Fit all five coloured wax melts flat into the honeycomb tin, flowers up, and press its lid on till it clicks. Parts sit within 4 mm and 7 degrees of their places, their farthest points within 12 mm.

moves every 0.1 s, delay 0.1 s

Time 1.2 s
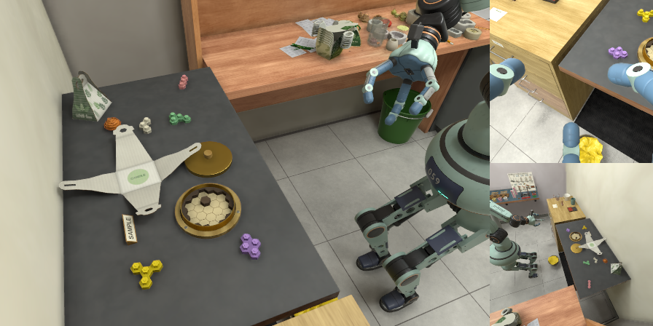C546 R577610382460556427452555568073t500449646i536521647m464520647e677533422

R529534461516484477500t500512500i496497500m504498500
R528534463521486480500t500512500i496497500m505498500
R525532461525487486500t500512500i496498500m504498500
R521528455528488493500t500502500i494497499m506497499
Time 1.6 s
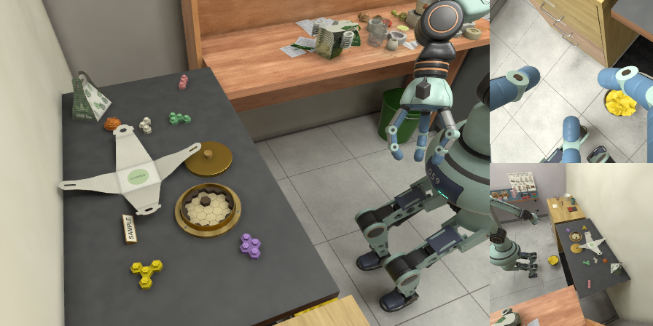C546 R590626365495583444452547574053t500464647i529517647m471517647e664533428

R514518450526491503500t500509497i484491494m516491494
R508506445519493512500t500504499i496498499m504497499
R505498448511495514500t500510498i492495497m508495497
R504495455506497513500t500499502i508505503m492505503
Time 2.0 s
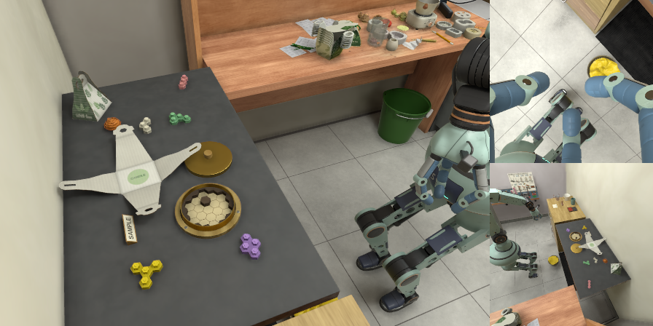C546 R594631343489595471440517578034t500471645i520511644m480511644e652535422

R502495468503498510500
R501497481501498506500
R501499491501499503500
R500499497
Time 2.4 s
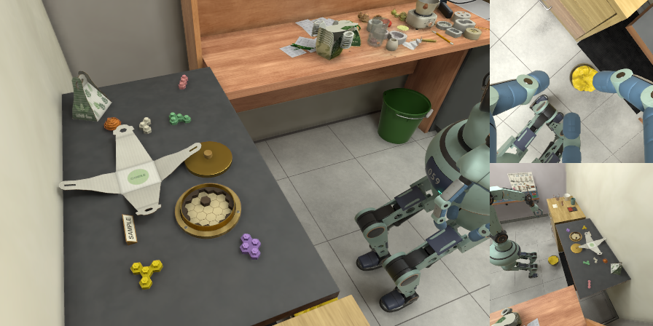C546 R594629333480595475437507577046t500469647i527516646m473516646e649536417

Rm499500500
hold
hold
hold
hold
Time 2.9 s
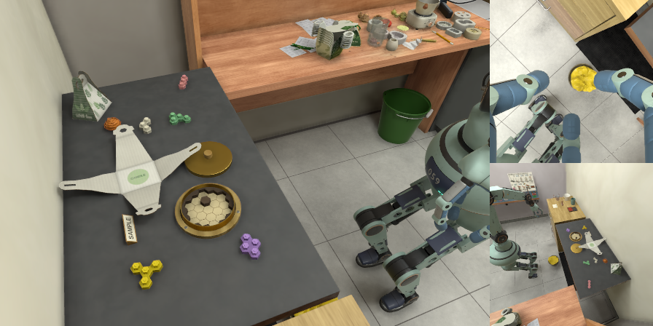C546 R594629333480595475437507577047t500469647i527516646m473516647e649536417

B500496500
B501490500
B501484500
B502478500
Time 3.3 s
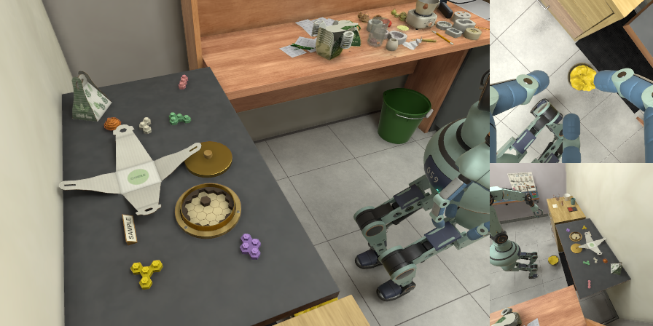C546 R593629337480595475437507577047t500469647i527516646m473516647e648536421

B502473500
B502469500
B502467500
B503467500
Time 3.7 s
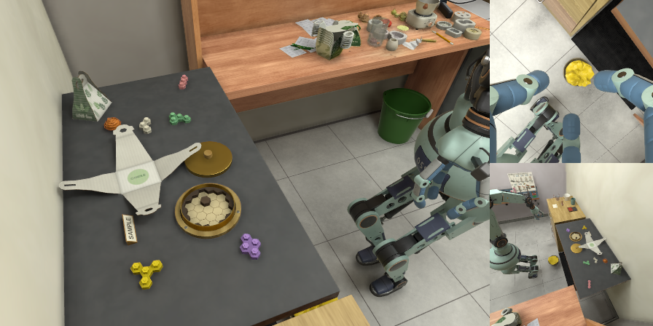C546 R588629349480595475437507577047t500469647i527516646m473516647e643536433

B503466500
B502467500
B502469500
B502473500
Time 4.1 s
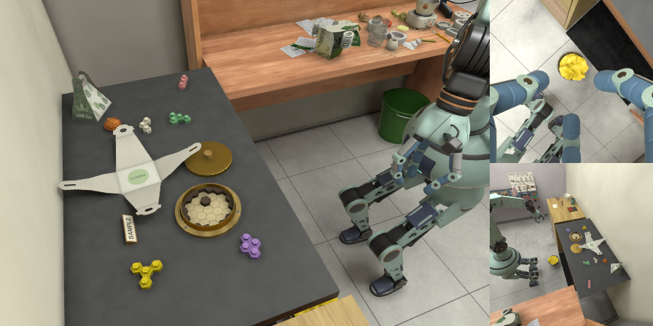C546 R583629363480595475437507577047t500469647i527516646m473516647e638536447

B502478500
B501483500
B501489500
B501495500
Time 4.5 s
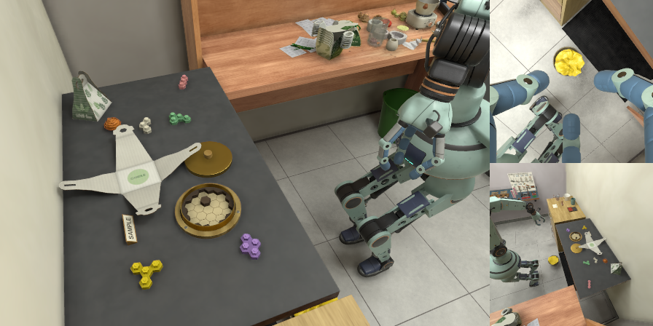C546 R580629371480595475437507577047t500469647i527516646m473516647e635536454

B503497500
B507494500
B514487500
B520481500
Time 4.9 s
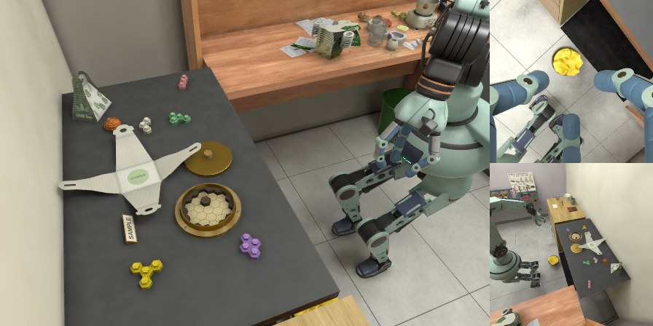C546 R578629371480595475437507577047t500469647i527516646m473516647e633536455

B525476500
B530472499
B534469499
B536467500
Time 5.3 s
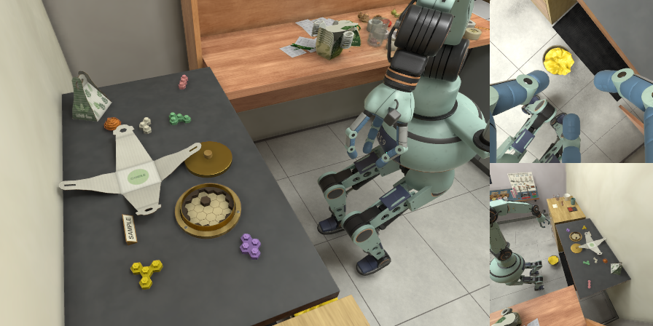C546 R561629380480595475437507577047t500469647i527516646m473516647e616536464

B538465500
R500500500 B538465500
B538465500
B536467500
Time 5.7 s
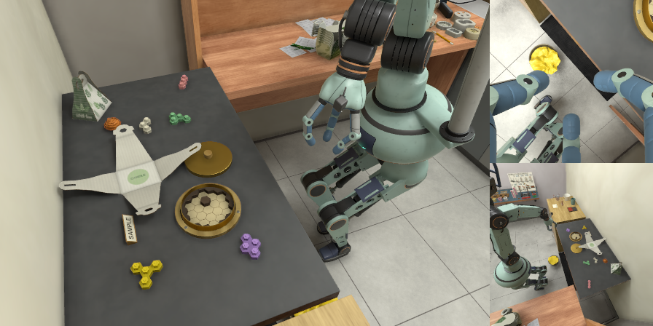C546 R541629390480595475437507577047t500469647i527516646m473516647e595536474

B534469500
B530473500
B526476500
B519482500
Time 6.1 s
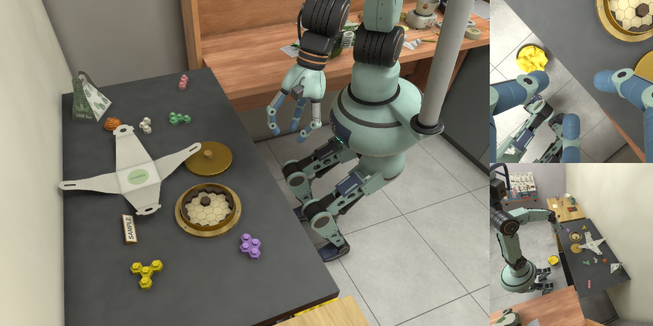C546 R524629398480595475437507577047t500469647i527516646m473516647e579536482

B514487500
B508493500
B505498500
B512500500
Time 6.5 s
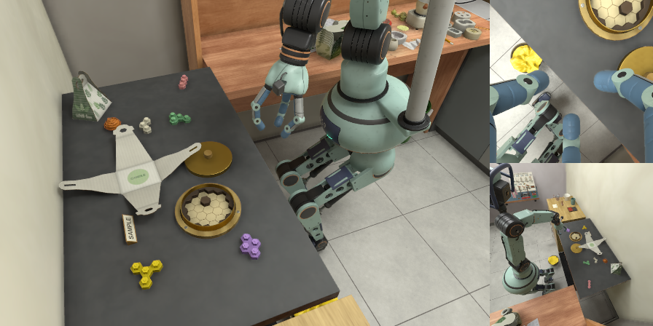C546 R519629401480595475437507577047t500469647i527516646m473516647e574536485

B526501500
B541502500
B552502499
R498501499500500500500 B556502499
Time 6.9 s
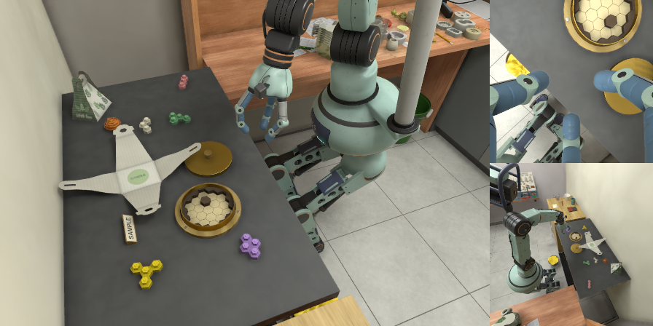C546 R504629396480595475437507577047t500469647i527516646m473516647e558536479

R500500500 B555502500
B549502500
B538502500
B525501500
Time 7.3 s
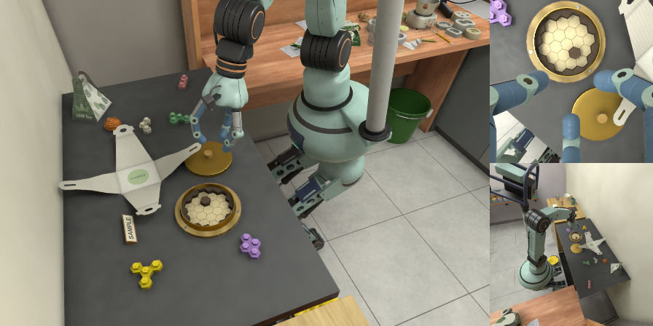C546 R482630389480595475437507577047t500469647i527516646m473516647e538536473

hold
hold
hold
hold
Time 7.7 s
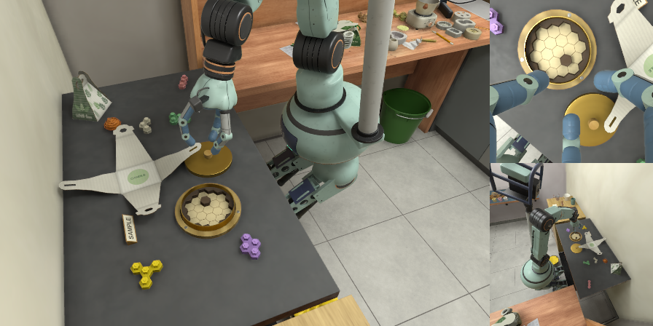C546 R481629388479594475437507577047t500469647i527516646m473516647e536536472

hold
hold
hold
R502502497
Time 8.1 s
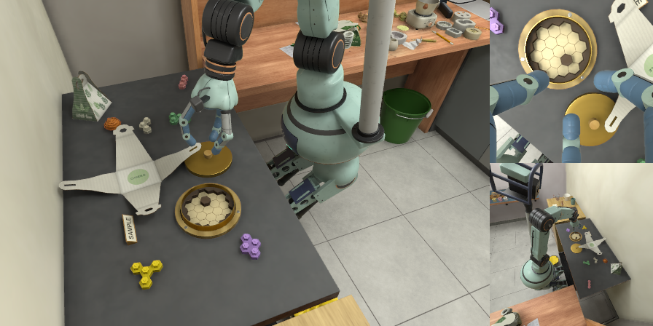C546 R481629388479595475437507577047t500469647i527516646m473516647e536536472

R505505492499501499500
R510509485499503498500
R514513478498504497500
R518517470498504497500
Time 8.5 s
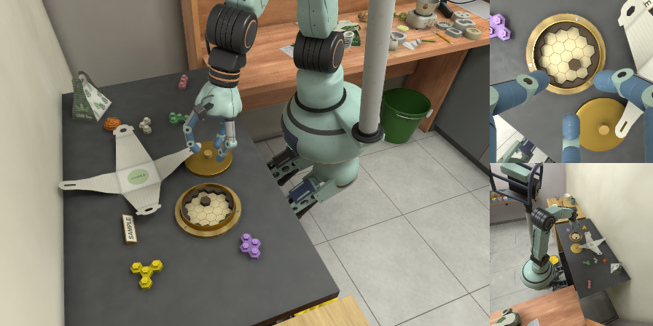C546 R485633382481595474440510580047t500469647i527516646m473516647e534537468

R521521465499505496500
R523523464501506495500
R523524463502506494500
R522525464505506493500
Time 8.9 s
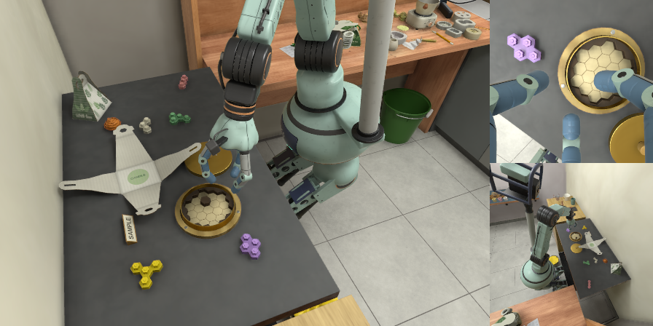C546 R495643366486596477448513585047t500469647i527516646m473516647e530542453

R520526466508505492500
R517527469511504492500
R515528474512504493500
R511527480509503495500
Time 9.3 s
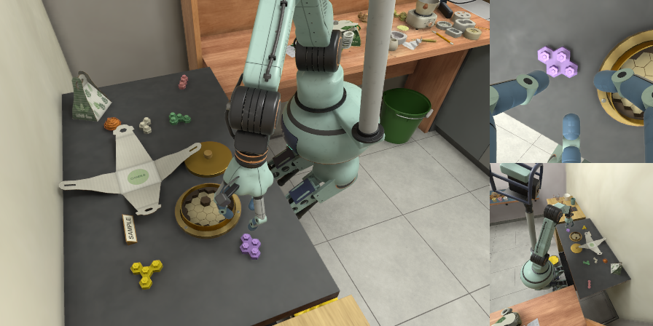C546 R503655353496600493455504589047t500469647i527516646m473516647e526554432

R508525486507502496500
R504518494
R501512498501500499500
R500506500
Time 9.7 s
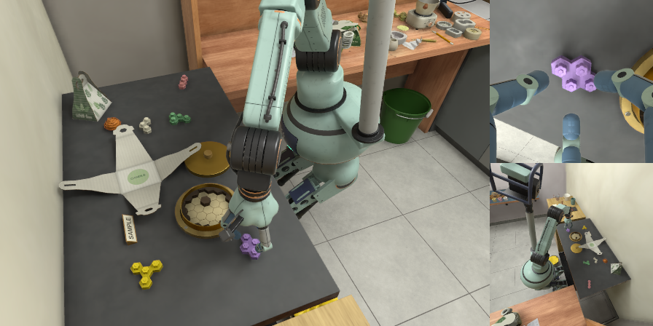C546 R505664349500600500457500590047t500469647i527516646m473516647e525561424

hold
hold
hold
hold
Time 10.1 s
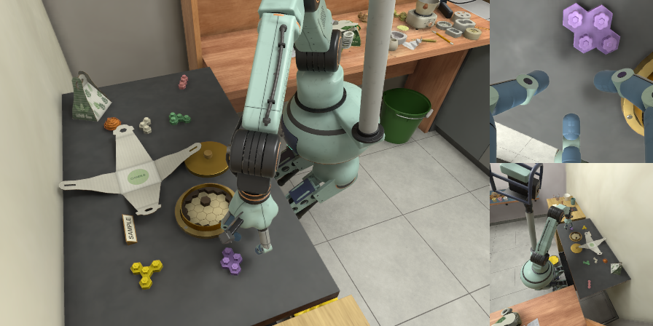C546 R505664349500600500457500590047t500469647i527516646m473516647e525561424

hold
hold
R498496498499500500500
R494492495498501501500
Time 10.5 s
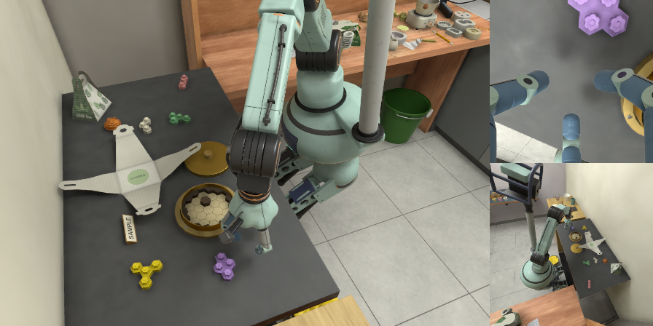C546 R505663349500600499457501590047t500469647i527516646m473516647e525561424

R485490488497502501500
R478490481497503501500
R474498478500504500500
R476506478502503499500
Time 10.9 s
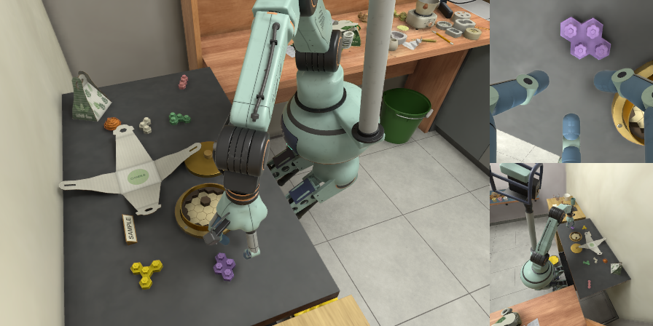C546 R496660342499600497461502592047t500469647i527516646m473516647e522566421

R484510486502502499500
R493510494502501500500
R499506499
R500503500
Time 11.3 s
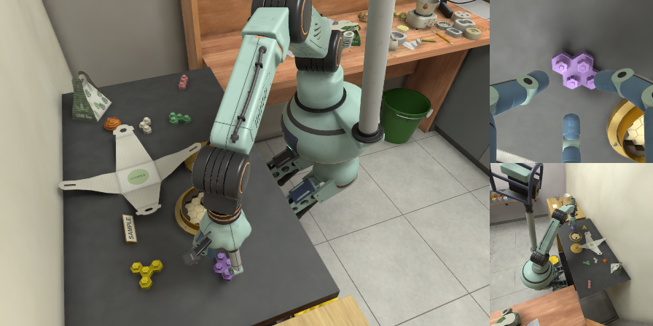C546 R492664338500600500463500593047t500469647i527516646m473516647e520573415

hold
R500500500
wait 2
R501500500
hold
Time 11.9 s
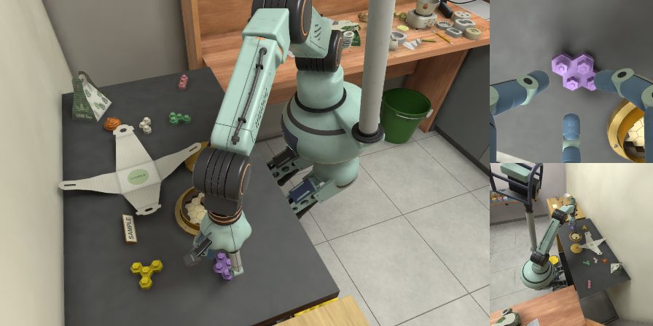C546 R492664338500600500463500593047t500469647i527516646m473516647e520573415

hold
hold
R499504499
R498508498
R497513498
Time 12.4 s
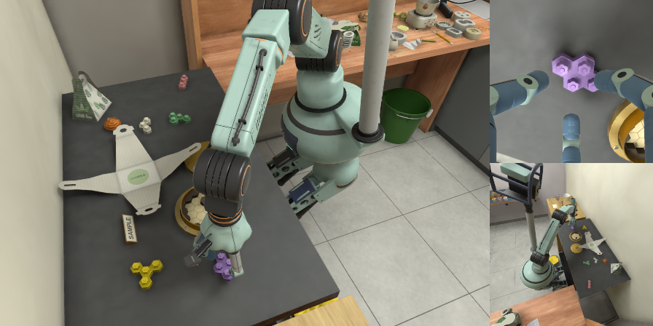C546 R492666338500600500463500593047t500469647i527516646m473516647e520574415

R497516498500500499500
R498514499
R500510499
R500505500
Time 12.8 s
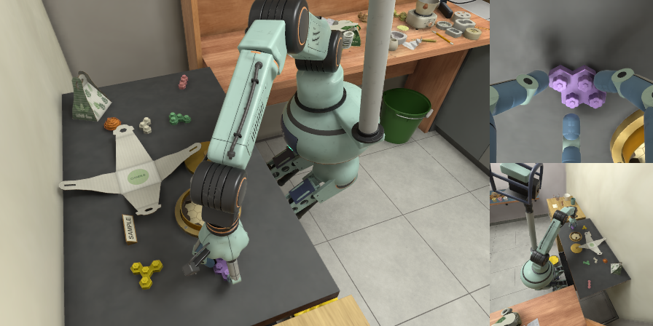C546 R491672337501600500463500593047t500469647i527516646m473516647e519577413

hold
R500500500
Rt500506500i496497500m504498500
hold
Rt500506500i496497500m504498500
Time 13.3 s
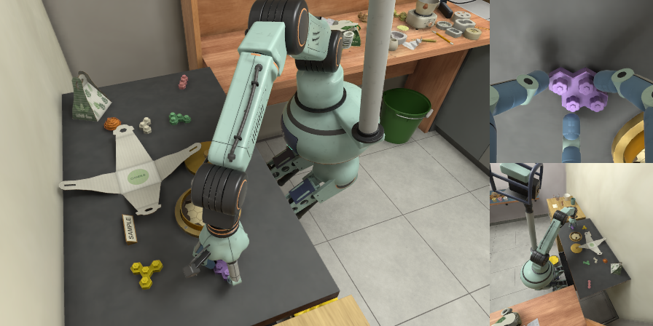C546 R491672337501600500463500593042t500472647i526515647m474515647e519577413

Rt500501500i499500500m501499500
Rt500504498i495497498m505497498
Rt500508497i490494496m509494496
Rt500511496i487492495m513492495
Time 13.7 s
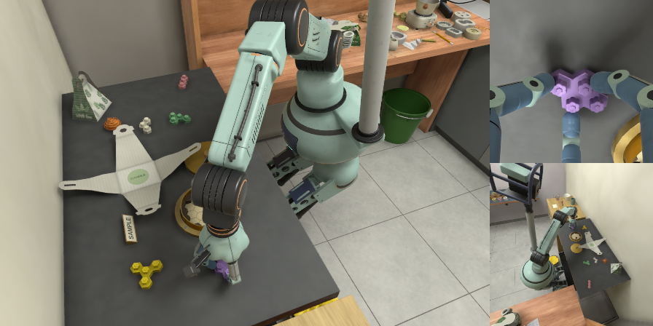C546 R491672337501600500463500593038t500474647i524514646m476514646e519577413

Rt500510496i487493495
Rm512493495
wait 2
R500496500
R499490501
